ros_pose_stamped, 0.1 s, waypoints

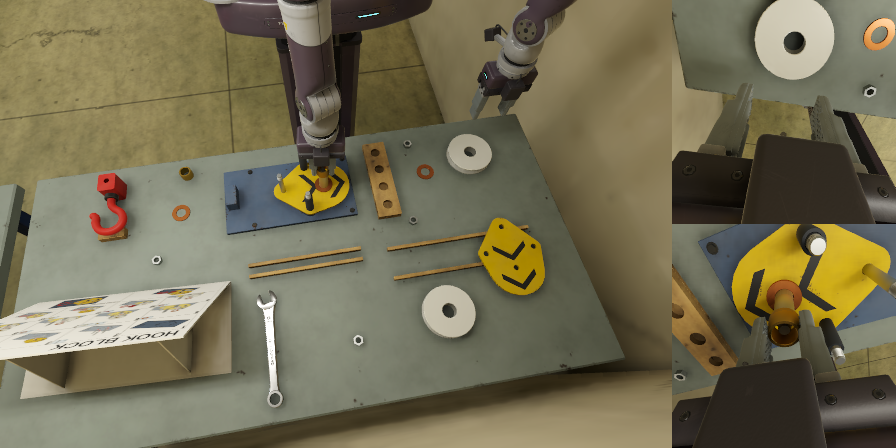R 339 -51 99, -1 0 -100, -13 -99 0, 29. L 275 341 148, 0 0 -100, 0 -100 0, 56. Base. Camera 788 -87 816, -39 6 -92, 15 99 0
right_pose: {position: {x: 0.3386, y: -0.0508, z: 0.0988}, orientation: {x: 0.998, y: -0.065, z: -0.005, w: 0.001}}
right_gripper: {position: 0.0285}
left_pose: {position: {x: 0.2754, y: 0.3414, z: 0.1480}, orientation: {x: 1.000, y: -0.002, z: 0.001, w: 0.000}}
left_gripper: {position: 0.0565}
base: {forward: 0.0000, left: 0.0000, turn_left: 0.000}

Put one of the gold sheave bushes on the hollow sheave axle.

right_pose: {position: {x: 0.3387, y: -0.0510, z: 0.0939}, orientation: {x: 0.998, y: -0.064, z: -0.003, w: -0.003}}
right_gripper: {position: 0.0000}
left_pose: {position: {x: 0.2749, y: 0.3410, z: 0.1481}, orientation: {x: 1.000, y: -0.004, z: 0.002, w: 0.001}}
